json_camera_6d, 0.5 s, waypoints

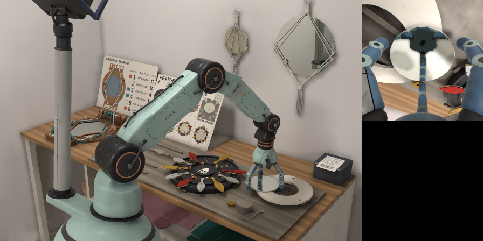R 317 234 1773, 2 92 38, -86 -18 47, 127, tips 0 -72 147, 62 36 147, -62 36 147. Base. Camera 950, -2 -92 -38
{"arm": {"position": [0.317, 0.234, 1.773], "rotation": [-0.502, 0.341, -0.795, -0.865, -0.176, 0.470], "gripper": 0.127, "thumb": [0.000, -0.072, 0.147], "index": [0.062, 0.036, 0.147], "middle": [-0.062, 0.036, 0.147]}, "base": [0.000, 0.000, 0.000]}

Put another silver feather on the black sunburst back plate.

{"arm": {"position": [0.315, 0.182, 1.751], "rotation": [-0.502, 0.335, -0.797, -0.865, -0.172, 0.472], "gripper": 0.127, "thumb": [0.000, -0.072, 0.147], "index": [0.063, 0.036, 0.147], "middle": [-0.063, 0.036, 0.147]}, "base": [0.000, 0.000, 0.000]}
